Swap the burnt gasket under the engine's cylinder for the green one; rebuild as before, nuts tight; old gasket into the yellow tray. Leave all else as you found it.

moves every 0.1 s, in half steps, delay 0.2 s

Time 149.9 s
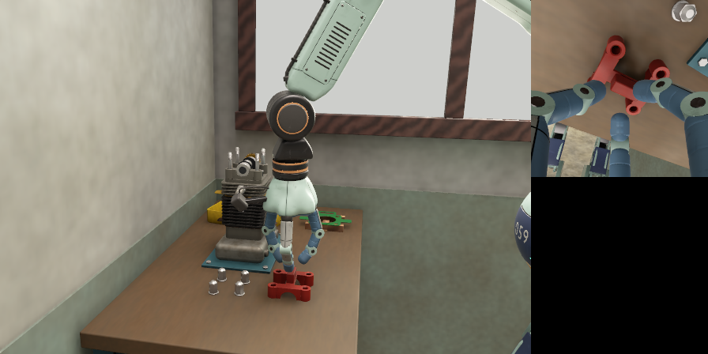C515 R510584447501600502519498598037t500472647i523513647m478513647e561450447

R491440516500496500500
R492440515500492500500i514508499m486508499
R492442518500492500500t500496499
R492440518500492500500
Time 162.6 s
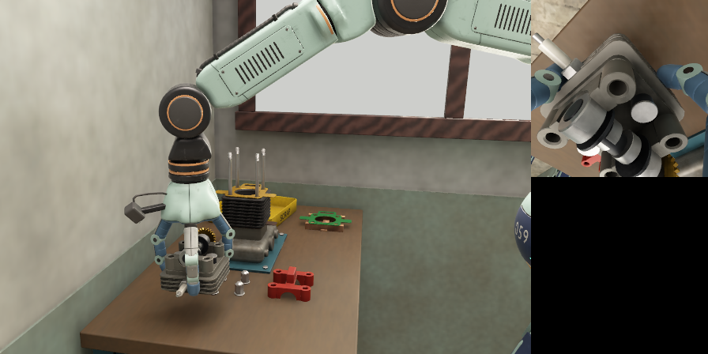C515 R472587424501600500486500599083t500447646i540520647m457528647e548486435

R500532500i453478475
R503526500
R500518500
R500512500
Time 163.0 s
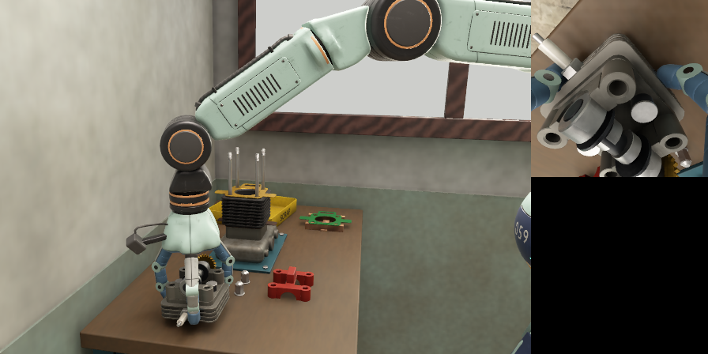C515 R472596424501600500486500599083t500447646i540520647m457528647e547492435

hold
hold
hold
R500502500t500528495i462482484m538480488
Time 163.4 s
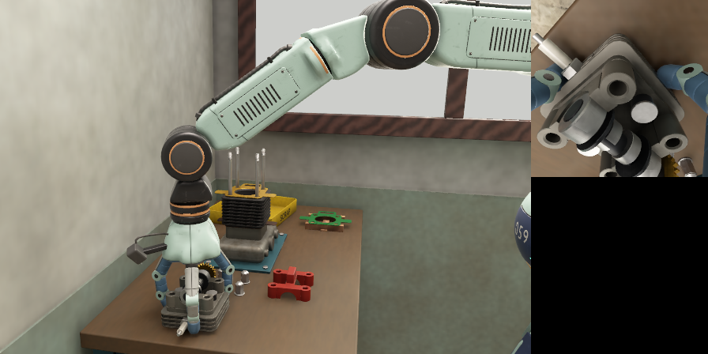C515 R472598424501600500486500599083t500447646i540520647m457528647e547493435

Rt500510500i486493498m514493499
Rt500499500i501500500m499500500
Rt500497500i502501500m498501500
Rt500495500i504502500m496502500
Rt500489500i515510500m490505500
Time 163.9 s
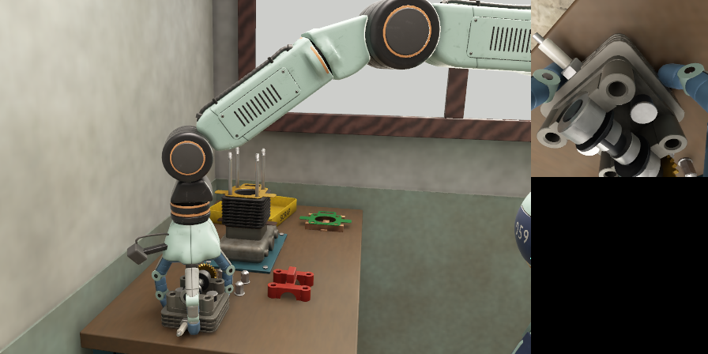C515 R472599424500600500486500599088t500445646i542521647m455529647e547494435

Rt500488500i516512499m489505500
Rt500494500i509508500m493502500
Rt500502500i501503499m499499499
hold
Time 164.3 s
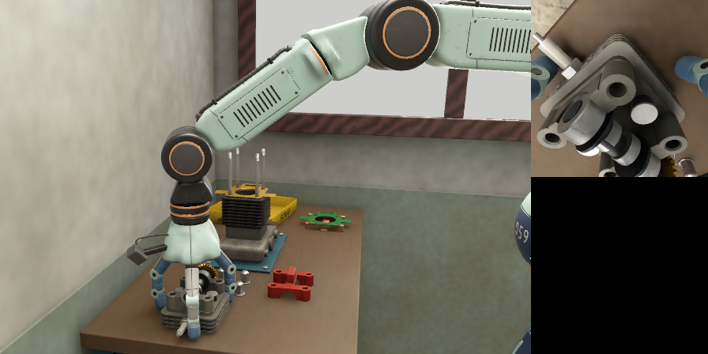C515 R472599424501600500486500599114t500433646i556531647m445533647e547494435

hold
R500494500i499500500
R500488500
R500478500
R501470501
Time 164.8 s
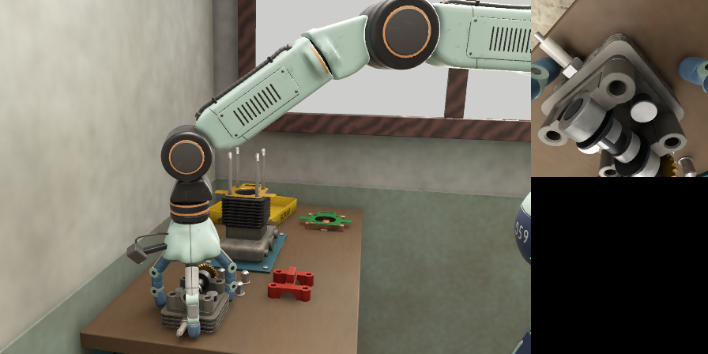C515 R472598424501600500486500599109t500438647i554531646m446531646e547493435

R500460500
R500458500
R500472500
hold
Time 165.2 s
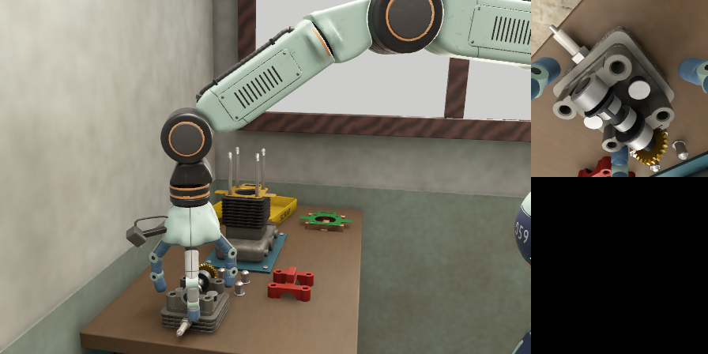C515 R472590424501600500486500599109t500438647i554531646m446531646e548486435

hold
hold
R501478501500502500500t500506500i494497500m506496500
R505456503500500503500t500512500i489494500m511493500
R514440509499496511500i489494500m511493500
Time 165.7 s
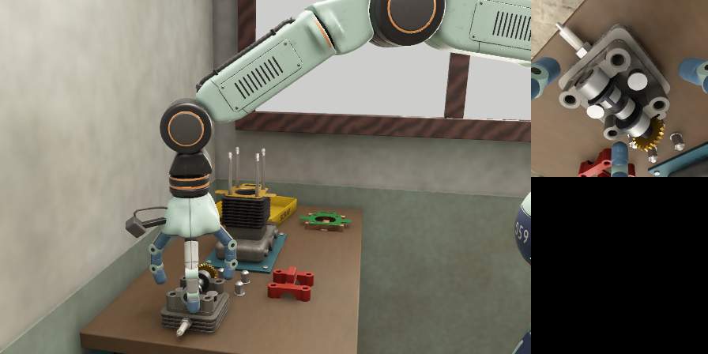C515 R472588424501600500486500599109t500438647i554531646m446531646e548484435

R524434518499492520500t500508500i489494500m511493500
R542440532498490531500t500504500i490494500m511494500
R557450546499486541500t500504500i490494500m511494500
R571466555502486544500t500506500i490494500m510494500
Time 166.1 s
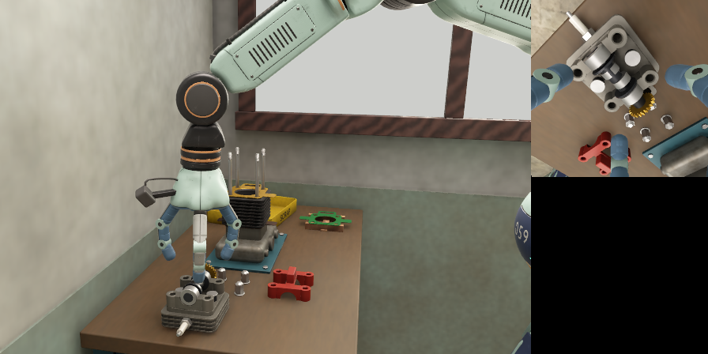C515 R475575427489599499483499598081t500450647i541524646m459524646e556461438

R577484560503486545500t500511500i490494500m510494500
R578494557503488545500t500512500i490494500m510494500
R576496555505492541500t500512500i490494500m510494500
R579498561507494544500t500512500i490494500m510495500
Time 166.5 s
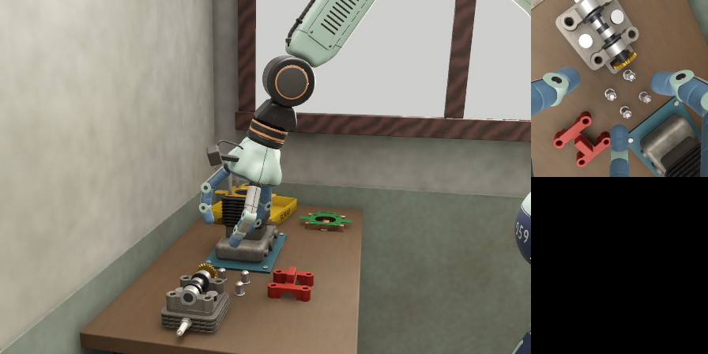C515 R489568440456590498475490596057t500458647i530517647m471517646e569440444

R577498565509496546500t500512500i496497500m504498500
R570500569509498546500t500511500i496497500m504498500
R561504574512502546500t500506498i491495497m509495497
R542506577514508546500t500503500i498499500m502499500
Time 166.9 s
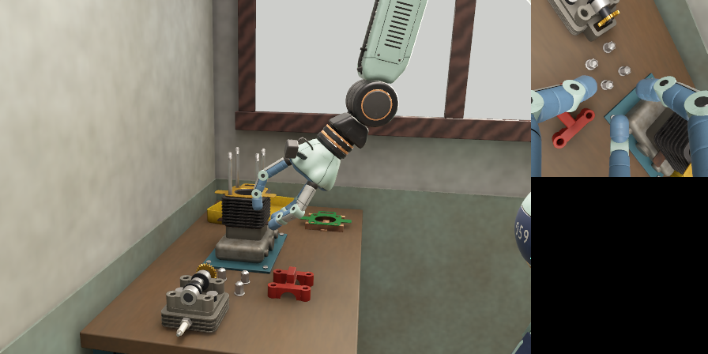C515 R505567454429570500476476594033t500473647i521512647m480512646e570439453

R527508578514510546500t500508497i490495496m509495496
R513512574514510546500t500501501i502501501m497501501
R503514570516510545500t500505498i494496497m506496497
R495514558515510540500t500497501i505503502m495503502
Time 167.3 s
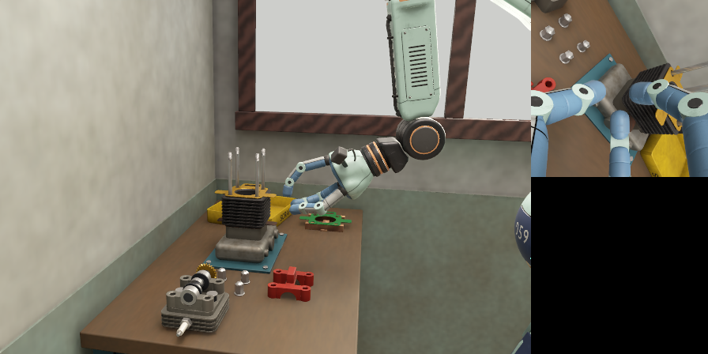C515 R514567471410542510492460591018t500481645i514508645m486508644e559457467

R492514545514508536500t500498501
R494510527509504522500
hold
hold
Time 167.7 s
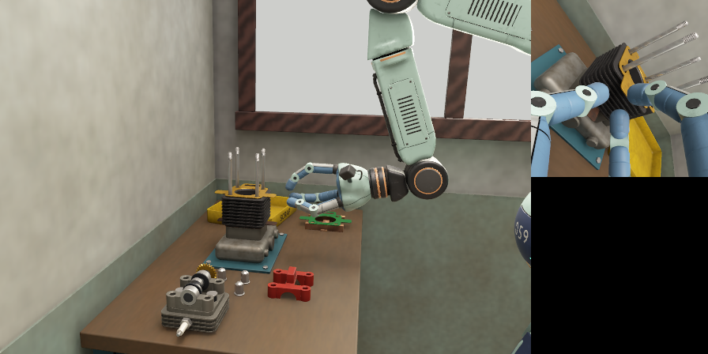C515 R513569483403514519509451587023t500480646i517510646m483510646e554476475

hold
hold
hold
R488506505500500503500
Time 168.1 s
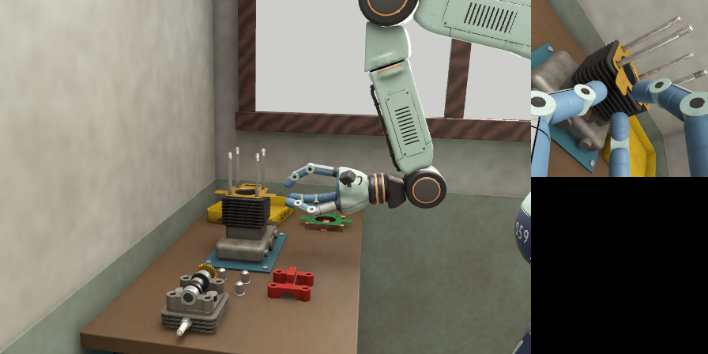C515 R513569483403513519510451586026t500479646i518511646m482511646e554476475

R477510510501500504500
R472508511503502506500
R473504508
R473504506501500504500
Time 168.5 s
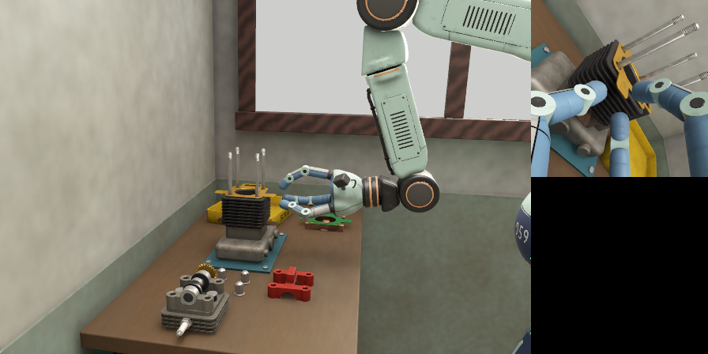C515 R509570485402509520512450586026t500479646i518511646m482511646e553479475

R476502506501500504500
R486500505
hold
hold
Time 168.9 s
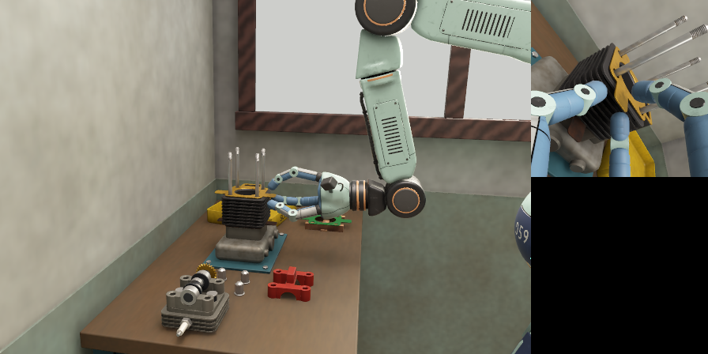C515 R504570486402507520514450585026t500479646i518511646m482511646e553480475

hold
Rt500505500i496498500m503498500
hold
Rt500505500i496498500
Rt500505500i496497500m503498500
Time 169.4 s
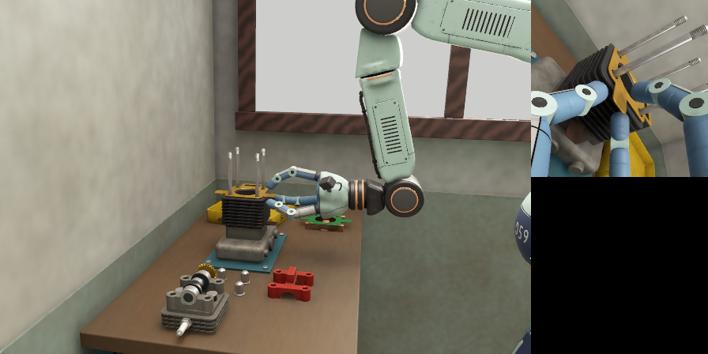C515 R504570486402507520514450585021t500482646i516509646m484510646e553480475

Rt500505500i496497500m503498500
Rt500505500i496497500m503498500
Rt500505500i496498500m503498500
Rt500505500i496498500m503498500
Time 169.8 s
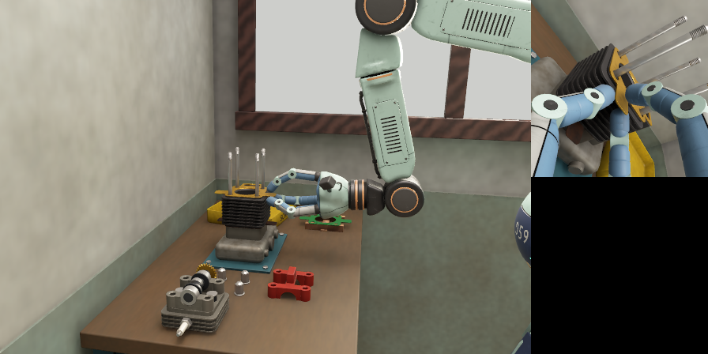C515 R504570486402507520514450585011t500488647i512506647m487508646e553480475

Rt500505500i496498500m503498500
Rt500503500i499500500m504498500
Rt500500499m504498500
Rt500499499i500500499m504498500
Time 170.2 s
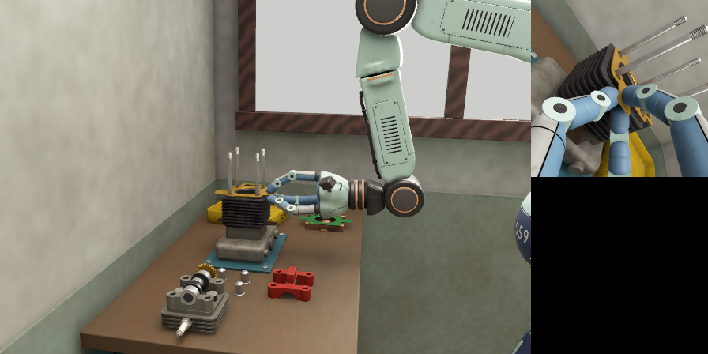C515 R504570486402507520514450585005t500492647i509505647m490506646e553480475

Rm504498500
Rm504498500
Rt500505498i493496497m505497497
Rt500510495i487493492m511494492
Rt500514493i482490489m515491488
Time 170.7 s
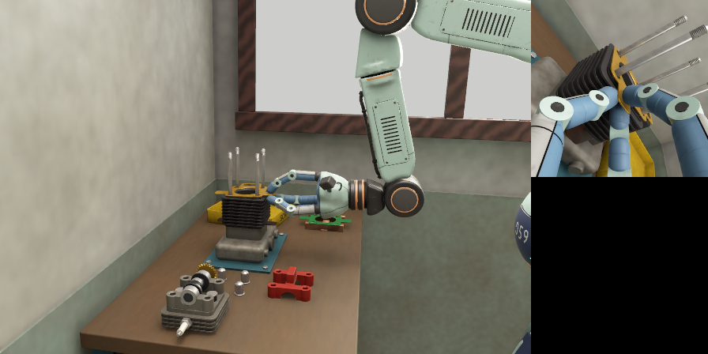C515 R504570486402507520514450585003t500491647i510505647m494503647e553480475

Rm515492489
R499500499
R497498500500500503500m514492490
R496496501501500507500
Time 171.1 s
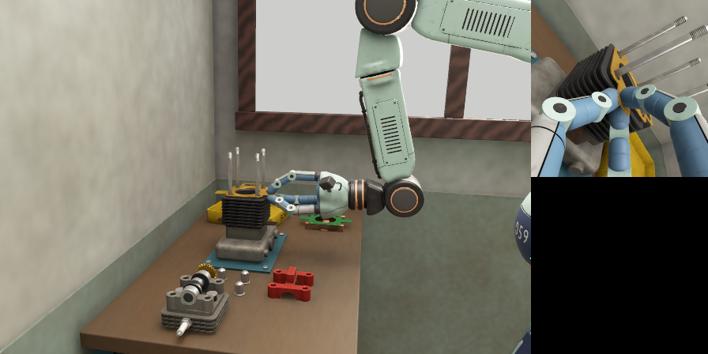C515 R504570486402507520514450585000t500493646i508505646m494503646e553480475

R497494503502500511500
R499490501503500516500
R499486501503500516500
R500482500502500511500
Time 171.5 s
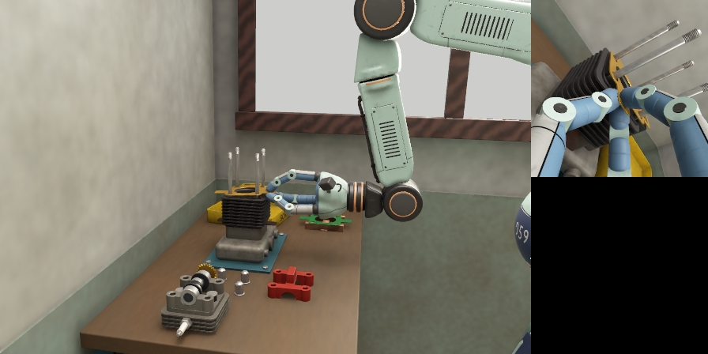C515 R503569486402499520518450585000t500493646i508504646m494503646e552483475

R500476500501500507500
R500472500
R500468500
R500462500
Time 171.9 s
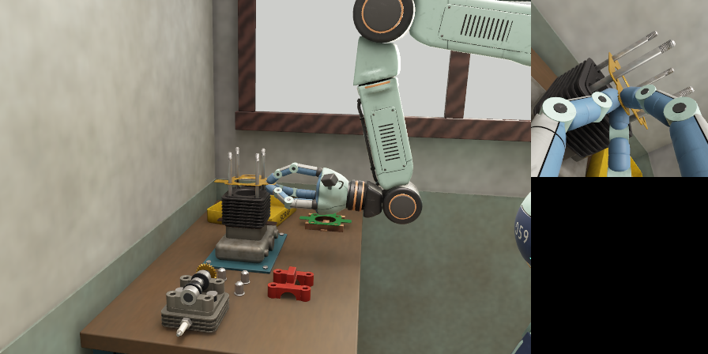C515 R503563486402493520521450584000t500493646i508505646m494503646e552482475

R500458500
R500454500
R499452499
R499452499
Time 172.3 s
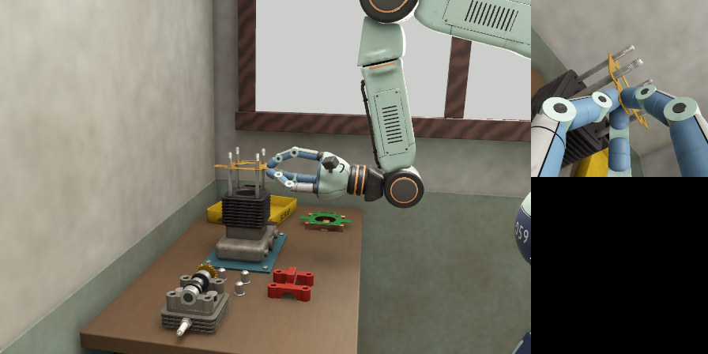C515 R503554486402493520521450584000t500493646i508505646m494503646e555472474

R500456500
R500458500
R500462500
R500474500
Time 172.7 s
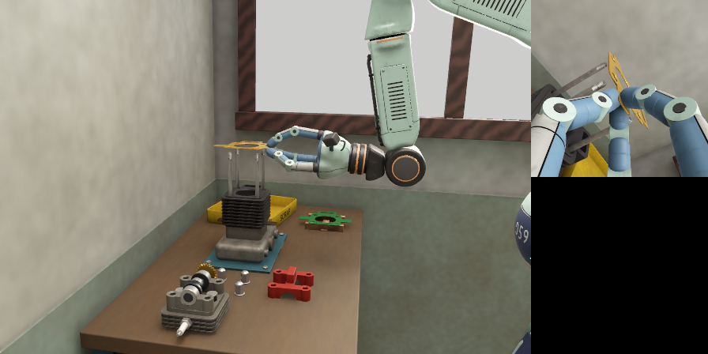C515 R503544486402493520521450584000t500493646i508505646m494503646e559462473

R500490500
hold
hold
R503498479
